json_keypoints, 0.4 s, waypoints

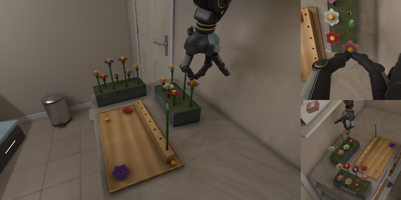R 812 295 230, 2 26 -96, 100 3 3, 0, tips 0 -12 176, 30 124 158, 0 9 178, -30 120 161. Camera 543 -266 479, 13 85 -51, 98 -18 -5
{"arm": {"points": [810.0, 264.0, 345.6, 802.0, 295.1, 229.5, 822.0, 295.7, 230.0], "thumb": [0.0, -11.8, 175.6], "index": [30.3, 123.6, 158.0], "middle": [0.0, 9.1, 178.3], "ring": [-30.3, 120.1, 161.0]}}

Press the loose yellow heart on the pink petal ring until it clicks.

{"arm": {"points": [812.3, 273.7, 336.7, 804.3, 304.7, 220.6, 824.3, 305.4, 221.1], "thumb": [0.0, -9.1, 174.4], "index": [30.3, 113.5, 166.2], "middle": [0.0, 3.4, 175.6], "ring": [-30.3, 110.7, 168.4]}}
